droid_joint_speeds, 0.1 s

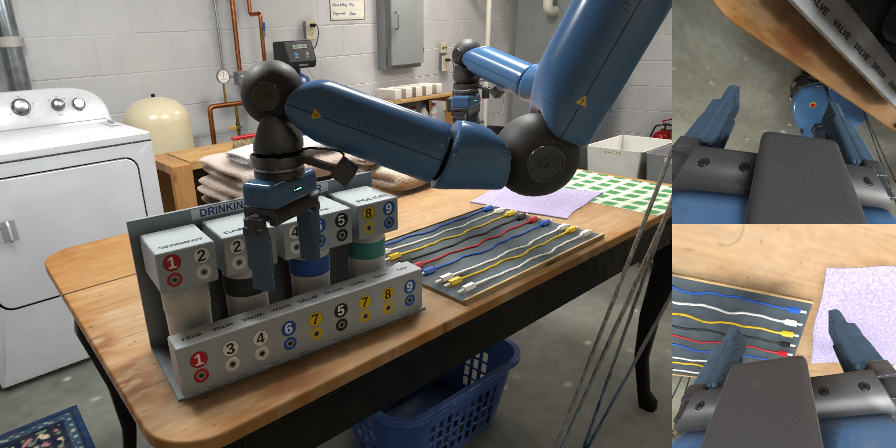R joints 29 27 79 0 -107 -29, 530 -463 203, 0 0 -100, 0 -100 0, 94. L joints 26 17 95 0 -112 -26, 485 413 204, 0 0 -100, 0 -100 0, 94. Torso joints 772. Base. Camera 87 926 485, 50 -80 -33, -86 -51 -5

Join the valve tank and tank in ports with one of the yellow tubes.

[0.01, 0.00, -0.06, 0.00, 0.06, -0.01, 0.00, -0.01, -0.02, -0.01, 0.00, 0.03, 0.01, 0.00, -0.098, 0.000, 0.000, 0.00]
